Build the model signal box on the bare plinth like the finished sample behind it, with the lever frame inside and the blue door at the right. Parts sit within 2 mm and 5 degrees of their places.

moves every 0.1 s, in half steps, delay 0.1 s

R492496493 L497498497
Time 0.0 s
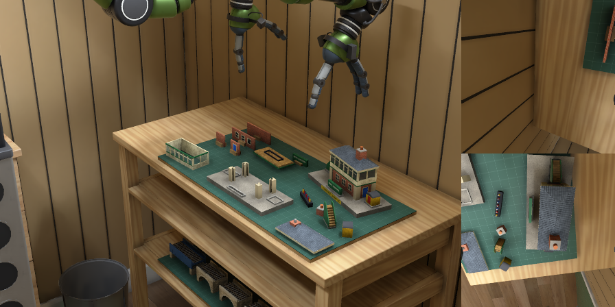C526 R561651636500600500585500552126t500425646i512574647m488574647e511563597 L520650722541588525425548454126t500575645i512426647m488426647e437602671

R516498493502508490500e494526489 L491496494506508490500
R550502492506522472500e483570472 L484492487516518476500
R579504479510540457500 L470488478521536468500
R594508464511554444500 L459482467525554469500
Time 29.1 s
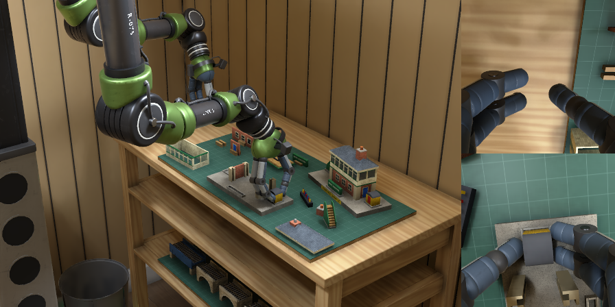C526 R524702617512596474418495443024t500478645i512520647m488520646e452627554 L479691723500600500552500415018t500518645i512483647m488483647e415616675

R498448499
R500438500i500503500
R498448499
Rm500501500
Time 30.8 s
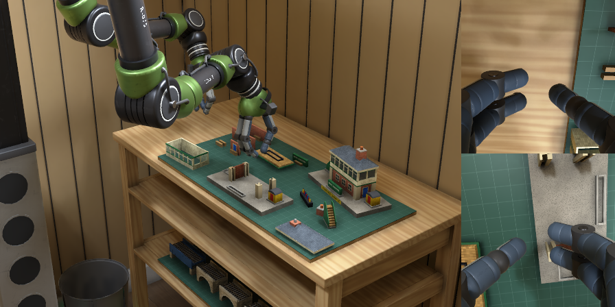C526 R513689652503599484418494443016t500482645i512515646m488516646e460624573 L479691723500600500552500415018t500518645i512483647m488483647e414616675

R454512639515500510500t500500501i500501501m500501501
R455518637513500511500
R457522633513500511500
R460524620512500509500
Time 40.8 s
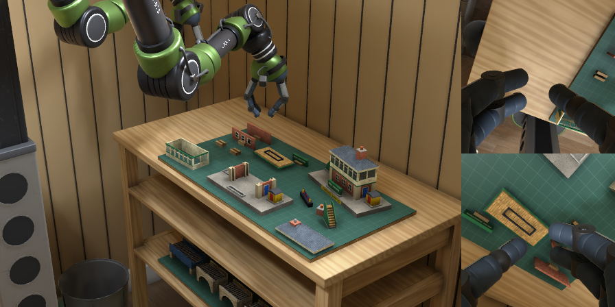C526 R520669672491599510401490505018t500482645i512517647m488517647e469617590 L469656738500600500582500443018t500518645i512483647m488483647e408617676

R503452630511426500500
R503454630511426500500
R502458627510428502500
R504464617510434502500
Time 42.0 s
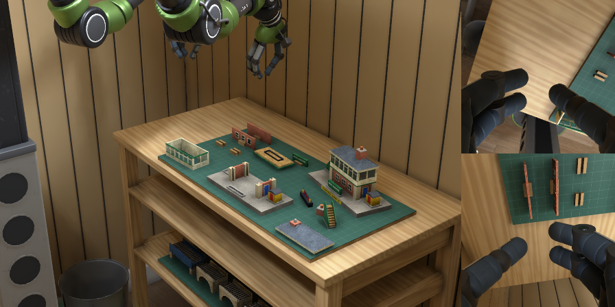C526 R521659707483598509420491441018t500482645i512517647m488517647e479597614 L469656738500600500582500443018t500518645i512483647m488483647e408617676

hold
hold
L501496496
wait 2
L500498496
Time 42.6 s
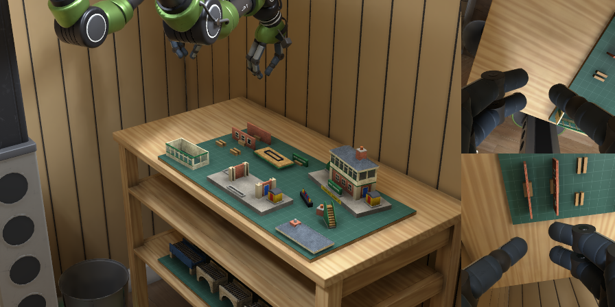C526 R521659707483598509419491441018t500482645i512517647m488517647e479598614 L469655738500600500582500443018t500518645i512483647m488483647e408617676

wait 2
R499502497 L499502497
R499510497e503508503 L499510497e503510503
R499524497e503524503 L499524497e503526503
R500542496e503542503 L500542496e503542503
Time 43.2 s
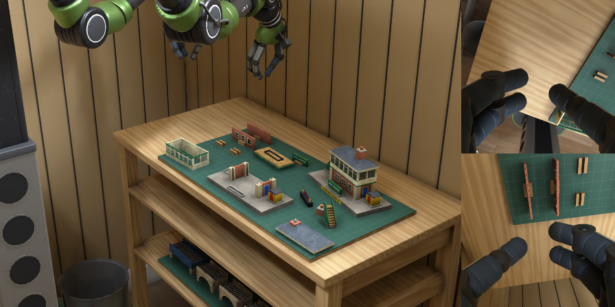C526 R521661707483598509419491441018t500482645i512517647m488517647e479599614 L469657738500600500582500443018t500518645i512483647m488483647e408619676

R500556496e503550503 L500556496e503552503
R500568496e503552503 L500566496e502556501
R499566497e503552503 L499566497e503556503
R499560497e503552503 L499560497e503556503
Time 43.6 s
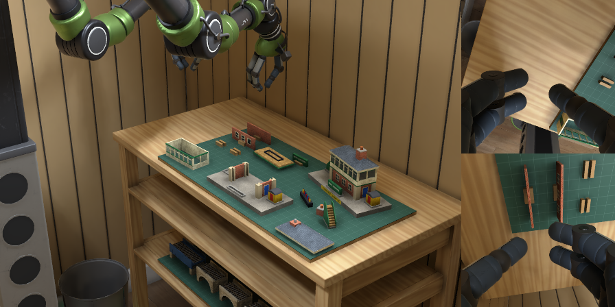C526 R521671707482598509419491441018t500482645i512517647m488517647e479607614 L469667738500600500582500443018t500518645i512483647m488483647e408627676

R499554497e503554503 L499556497e503556503
R500556496e503554503 L499556497e503556503
R500556496e503554503 L500556496e503556503
R500558496e503554503 L500558496e503556503
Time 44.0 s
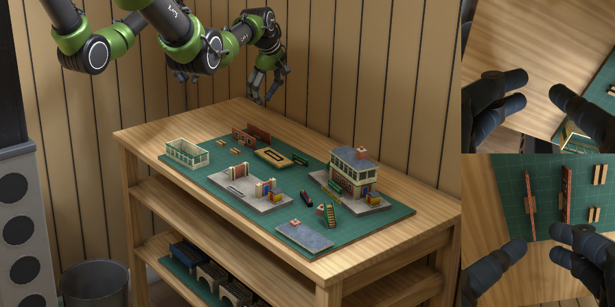C526 R521680707483598509419491441018t500482645i512517647m488517647e479617614 L469676738500600500582500443018t500518645i512483647m488483647e408637676

R499556497e503554503 L500556496e503556503
R499556497e503554503 L499556497e503556503
R499554497e503554503 L499554497e505556504
R499550497e501556503 L499550497e504556506
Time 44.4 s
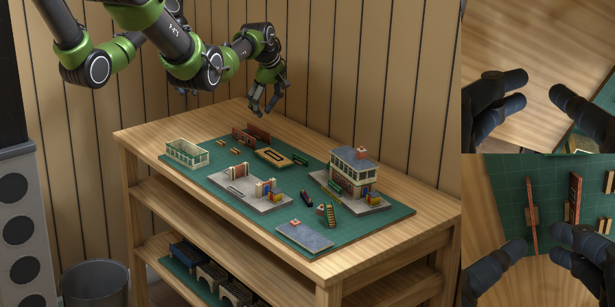C526 R521690707483598509419491441018t500482645i512517647m488517647e479626614 L469686738500600500582500443018t500518645i512483647m488483647e408646676

R500540496e502554501 L499540497e504552506
R500526496e502536501 L501524498e504536506
hold
hold
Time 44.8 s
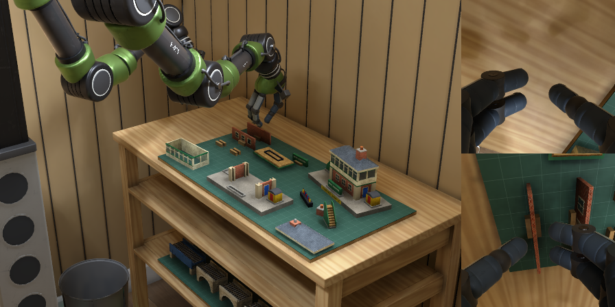C526 R521695707483598509419491441018t500482645i512517647m488517647e479633614 L469691738500600500582500443018t500518645i512483647m488483647e408653676

hold
hold
R499512497501498498500
R501524498 L499500497
R500536496
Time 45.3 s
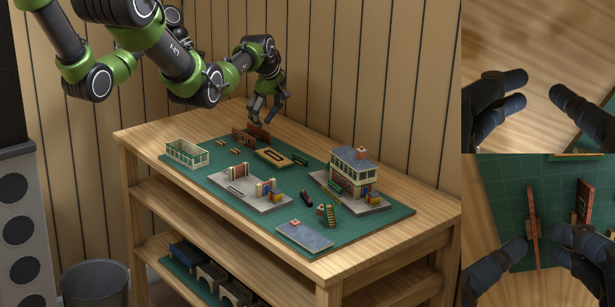C526 R521696707483598509420491441018t500482645i512517647m488517647e479633614 L469691738500600500582500443018t500518645i512483647m488483647e408653676

R500538496
R500530496502500501500
R500520496
R500512496
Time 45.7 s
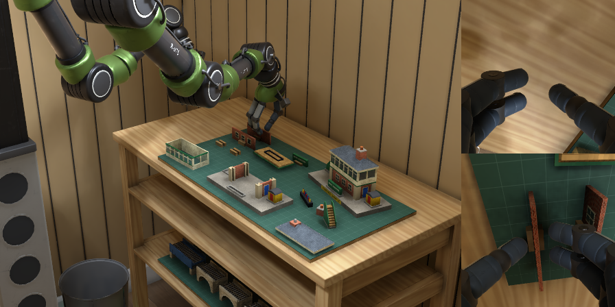C526 R521701707483598509420492441018t500482645i512517647m488517647e480633614 L469691738500600500582500443018t500518645i512483647m488483647e408653676

hold
hold
R499498497
R499498497
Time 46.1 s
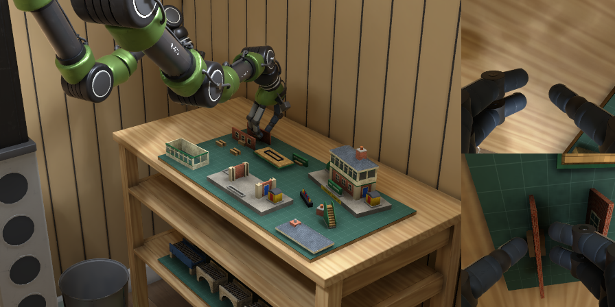C526 R521703707483598509420492441018t500482645i512517647m488517647e480633614 L469691738500600500582500443018t500518645i512483647m488483647e408653676

hold
Rt500504500i500496500m500494499
Rt500505500i500495500
Rt500505500i500495500m500494500
Rt500505500i500495500m500495500
Rt500505500i500495500m500495500
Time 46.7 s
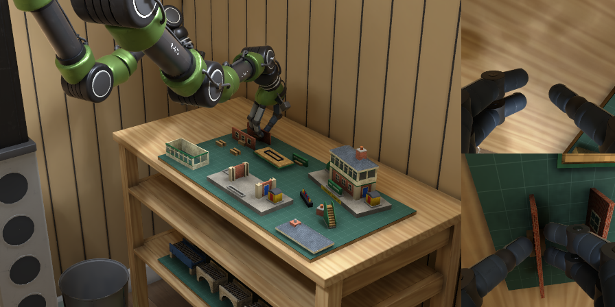C526 R521703707483598509420492441006t500488645i512512647m488510647e480633614 L469691738500600500582500443018t500518645i512483647m488483647e408653676

Rt500505500i500495500m500495500
Rt500505500i500495500m500495500
Rt500502499i500499499m500498499
Rt500513493i500490495m500489495
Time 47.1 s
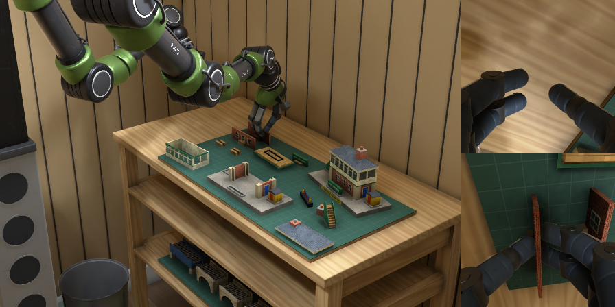C526 R521703707483598509420492441001t500490646i512509647m488508648e480633614 L469691738500600500582500443018t500518645i512483647m488483647e408653676

Rt500525485i500481490m500480489
R500494496t500531478i500474485m500474484
R498474493t500530480i500475486
R500452485i500475486
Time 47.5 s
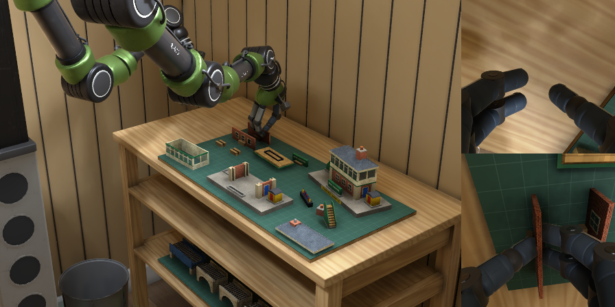C526 R521702707483598509420491441000t500493644i512508646m488507646e479633614 L469691738500600500582500443018t500518645i512483647m488483647e408653676

R498434456
R498430424
R495436393
R495442376
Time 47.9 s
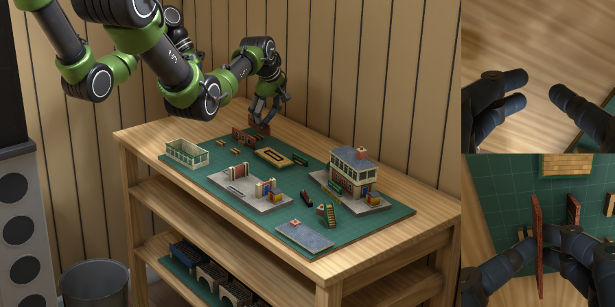C526 R521692698483598510420492441000t500493644i512508646m488507646e477641605 L469691738500600500582500443018t500518645i512483647m488483647e408653676

R493456364497500501500
R493470358497498503500
R495480354
R495488354
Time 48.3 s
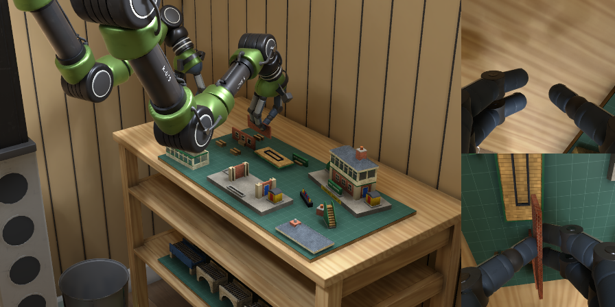C526 R520686677483598509420491441000t500493644i512508646m488507646e472652589 L469691738500600500582500443018t500518645i512483647m488483647e408653676

R494492351
R494496351
R493500353
R493504358497500501500
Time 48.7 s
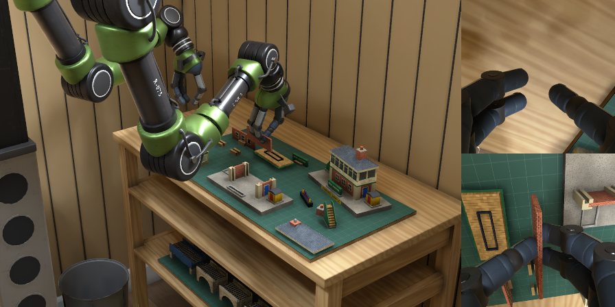C526 R519685654482598509420491440000t500493644i512508646m488507646e466659573 L469691738500600500582500443018t500518645i512483647m488483647e408653676

R494514373
R494520395
R495518429t500528482m500474485
hold
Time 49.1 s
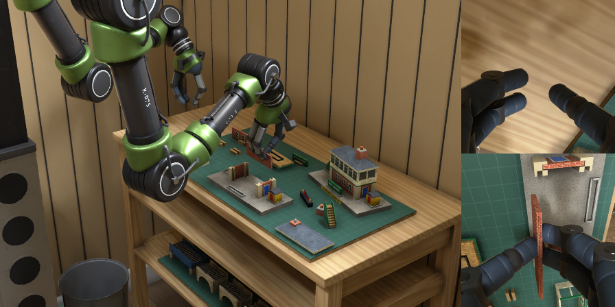C526 R518688636482598508420490441000t500493644i512508646m488507646e459662562 L469691737500600500582500443018t500518645i512483647m488483647e408653677

R500504485
R500502494499500502500
hold
hold
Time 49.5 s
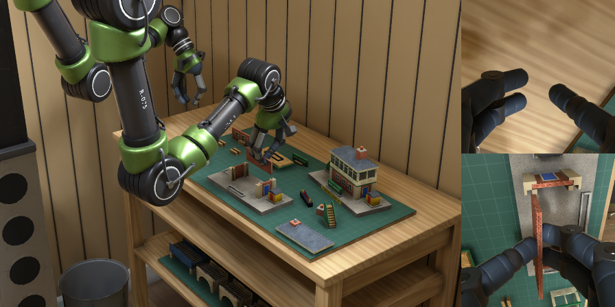C526 R518689635481598508420489441000t500493644i512508646m488507646e459662561 L469691738500600500582500443018t500518645i512483647m488483647e408653677

R501498498499494502500
R500498500499490504500
R500502500494492500500
R499504502491494496500
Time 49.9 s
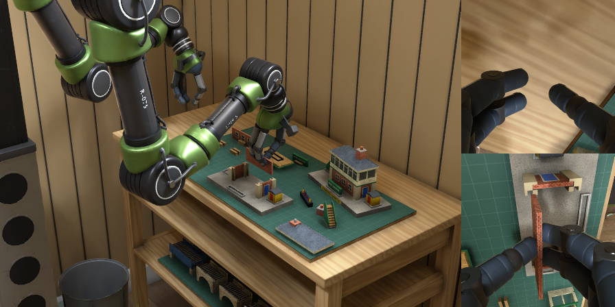C526 R518689635480598506423488438000t500493644i512508646m488507646e460661562 L469691738500600500582500443018t500518645i512483647m488483647e408653676

R499506502491498494500
R498508499m500473484 L499498497
R498510499
R496510500
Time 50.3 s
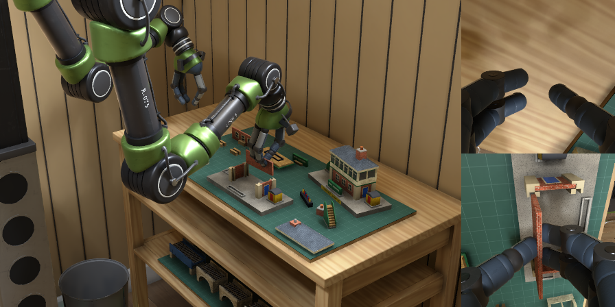C526 R518690635482598502423487438000t500493644i512508646m488507646e460661563 L469691738500600500582500443018t500518645i512483647m488483647e408653676

R497510501502500501500
R498508499506500502500
R501508496507500505500
R502508494509500506500
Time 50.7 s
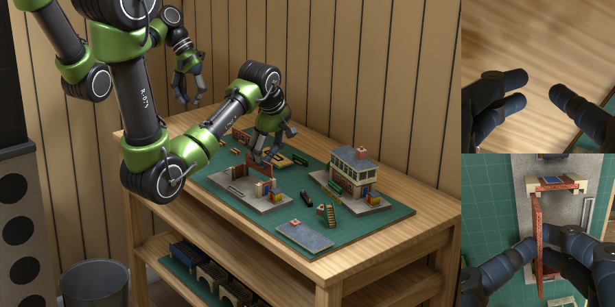C526 R518692635481598504423487437000t500493644i512508646m488507646e459661562 L469691737500600500582500443018t500518645i512483647m488483647e408653676

R502506494
hold
hold
hold
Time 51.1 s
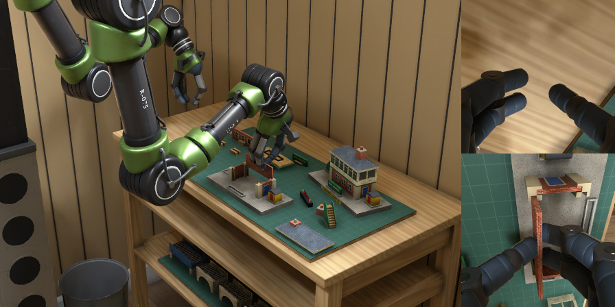C526 R518693635479598506423488437000t500493644i512508646m488507646e459662561 L469691737500600500582500443018t500518645i512483647m488483647e408653676

R499508497
R499516497
R499526497
R499532497
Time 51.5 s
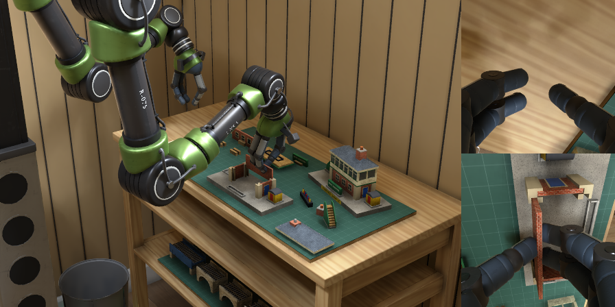C526 R519695635479598506423488437000t500493644i512508646m488507646e458662561 L469691737500600500582500443018t500518645i512483647m488483647e408653676

R499532497
R499526497
R499518497
R499512497
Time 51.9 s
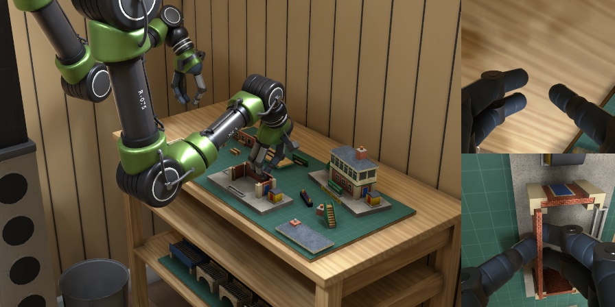C526 R518699635479598506423487437000t500493644i512508646m488507646e458662560 L469691737500600500582500443018t500518645i512483647m488483647e408653676

hold
hold
Rt500527483i500474485m500473483
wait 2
Rt500515493i500486494m500485493
R501498498t500501500i500500501m500500501
R499496497t500499500i500501500m500501500
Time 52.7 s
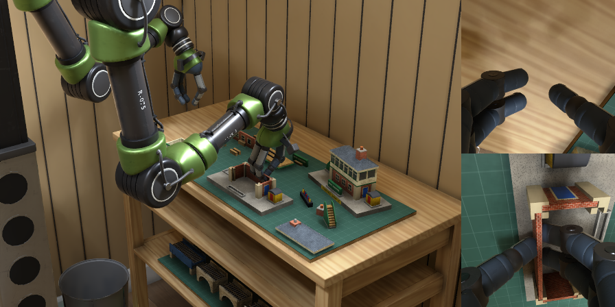C526 R518700635479598506423488437000t500492645i512508646m488507646e457662560 L469691737500600500582500443018t500518645i512483647m488483647e408653676

R499494497t500498500i500502500m500502500
R499488497t500497499i500503499m500503499
R499478497t500493499i500507499m500508499
R500464500t500492500i500506500
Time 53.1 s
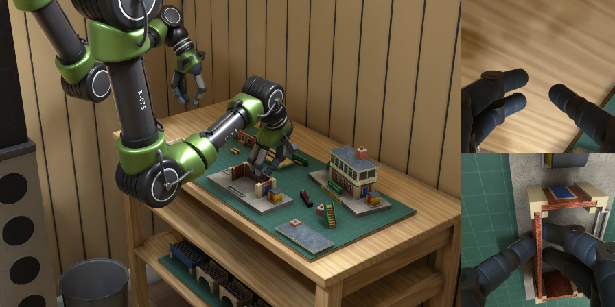C526 R518699635479598506423487437005t500489644i512511646m488510647e458662560 L469691737500600500582500443018t500518645i512483647m488483647e408653676

R500456500t500494501m500506500
R498462499
hold
hold
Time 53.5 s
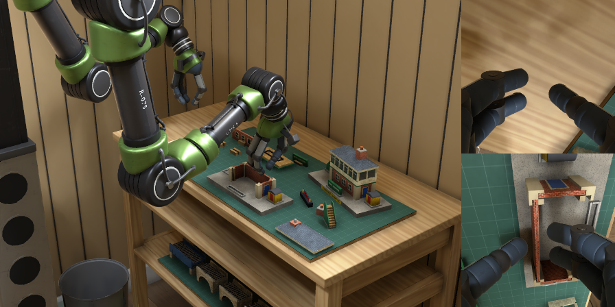C526 R518693635479598506423488437017t500482645i512516646m488517646e459662561 L469691737500600500582500443018t500518645i512483647m488483647e408653676

R499496497i500501500
hold
hold
R517490522499500497500t500502500i500498500m500499500
R536484546496502494500t500509497i500492498m500493498
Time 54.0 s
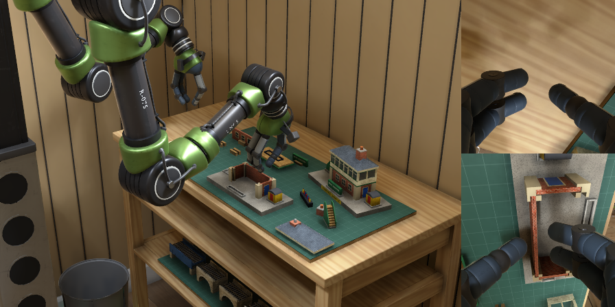C526 R518693635479598506423488437018t500482645i512517646m488517646e459662562 L469691737500600500582500443018t500518645i512483647m488483647e408653676

R555486573493502491500t500504499i500497499m500497499
R566494588491504490500t500511496i500492497m500491497
R574506597492504488500t500496502i500503501m500502501
R577514601490504487500
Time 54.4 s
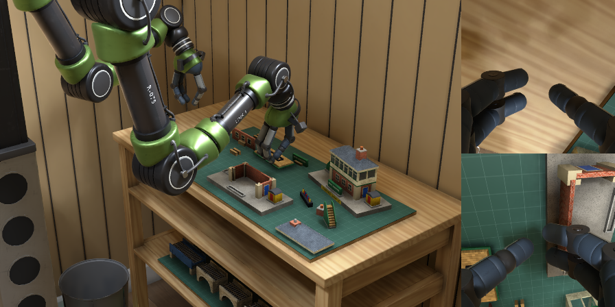C526 R527691646483599503422488439003t500491643i512510645m488511644e469658574 L469691737500600500582500443018t500518645i512483647m488483647e408653676

R575522598490504487500
R574526596492504488500
R565532586494502489500
R554532571495502490500
